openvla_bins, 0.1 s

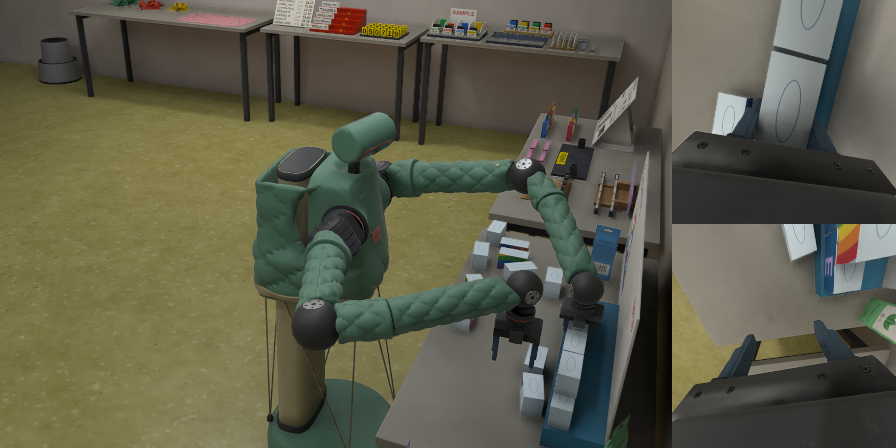R 445 338 1734, -1 89 46, 94 16 -29, 80. L 701 306 2002, 15 65 75, 92 19 -34, 55. Base. Camera 1334, 1 -89 -46

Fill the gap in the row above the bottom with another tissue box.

128 128 128 128 128 128 184 128 128 128 128 128 128 184 128 128 128
